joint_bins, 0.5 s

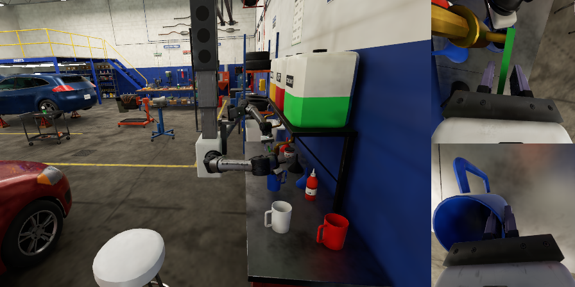R joints 109 38 -113 119 -103 58 62, 506 -111 153, 36 20 -91, 39 -92 -4, 10. L joints 143 22 -125 112 -42 44 -29, 440 10 323, 12 -39 -91, -99 1 -14, 32. Torso joints 311. Camera 225 -1542 931, -11 93 -34, 99 11 -4

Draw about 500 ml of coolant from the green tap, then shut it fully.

128 128 128 128 128 128 128 0 128 128 128 128 128 128 128 0 128
